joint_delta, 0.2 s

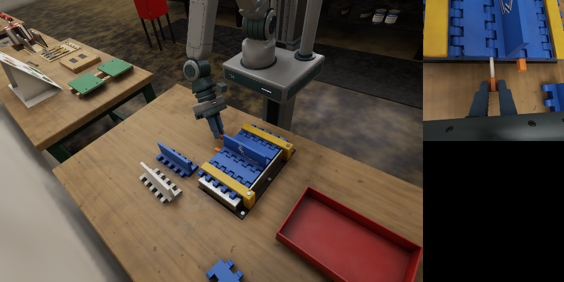R joints -13 30 -5 128 87 33 8, 493 177 55, 22 54 -81, 95 9 31, 13. Torso joints 544. Base. Camera 820 590 591, -39 -56 -73, -72 68 -14

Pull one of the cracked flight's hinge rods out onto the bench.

R520516445447308577675487 B500500500
